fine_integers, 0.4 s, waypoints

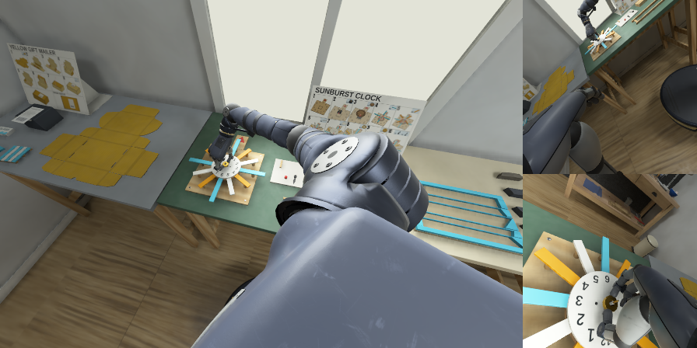R 511 -373 46, 0 -1 -100, -1 100 -1, 11, tips 18 28 106, 18 64 107, 6 45 64, -10 43 58, -22 41 52. L 283 399 232, 0 0 -100, -35 94 0, 96, tips 15 29 113, 21 -122 113, 4 -123 115, -12 -123 111, -29 -118 91. Base. Head -54 55. Camera 92 -58 699, 34 -46 -82, -81 -59 0
51143,-37298,4578,202,-31379,146,1122,1794,2842,10628,1784,6441,10720,616,4485,6449,-971,4254,5782,-2169,4114,5231,28314,39918,23203,5580,-30903,35,9600,1463,2895,11304,2122,-12187,11346,415,-12269,11482,-1234,-12344,11128,-2882,-11818,9128,0,0,0,-9386,9595

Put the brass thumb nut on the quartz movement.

51194,-37485,4454,-13392,-28445,21,0,1773,3097,10524,1765,5972,10569,617,4486,6440,-977,4267,5771,-2139,4117,5220,28362,39910,23193,5579,-30904,20,9600,1469,2917,11281,2120,-12242,11292,419,-12209,11438,-1236,-12340,11134,-2920,-11992,8998,-1,-2,-2,-9369,9590
